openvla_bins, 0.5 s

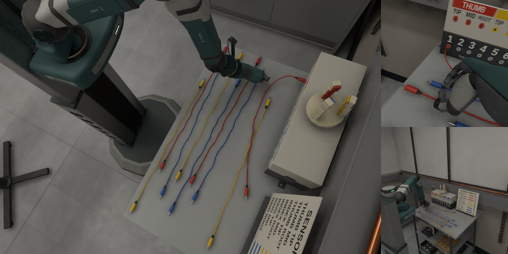R 259 -205 1015, 37 -12 92, 84 48 -27, 10, tips 18 29 106, 17 65 108, 6 43 74. Base. Camera 945, -13 -31 -94

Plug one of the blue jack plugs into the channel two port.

145 126 142 127 127 126 26 128 128 128 128 128 128 128 128 128 128 128 128
